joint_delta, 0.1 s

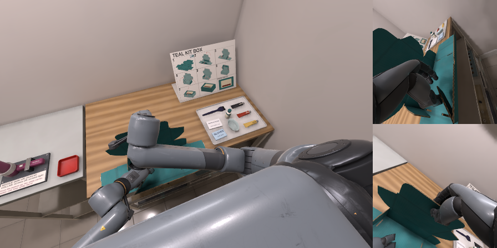R joints 19 18 -58 120 -12 -96 64, 452 18 1105, 7 1 -100, 100 -1 7, 0, tips 19 46 120, 25 59 124, 6 60 124, -14 60 122. L joints -11 48 -54 118 3 -25 5, 347 83 908, 23 -5 -97, -49 86 -16, 41, tips 17 -19 124, 26 -76 125, 6 -76 125, -15 -76 121. Torso joints 870. Base. Camera 114 -27 1612, 51 -20 -84, -36 -93 0

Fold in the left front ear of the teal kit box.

R500499498493503502501500t504517491i499484493m500495498r500499500 L523531505530544483516504t501503500i500498500m500498500r500498500 B500500500
